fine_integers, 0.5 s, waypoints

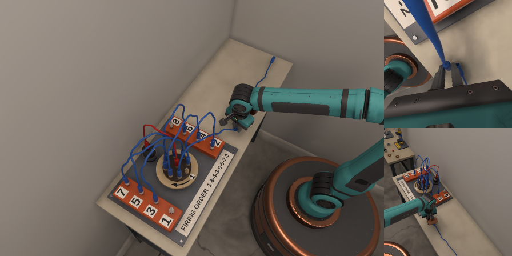R 521 -128 43, -6 -9 -99, 83 -56 0, 16. Camera 625 523 1014, 8 -53 -84, -98 -17 2
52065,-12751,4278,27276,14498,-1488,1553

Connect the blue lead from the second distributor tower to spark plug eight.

57845,-11247,22547,27891,15939,2247,0
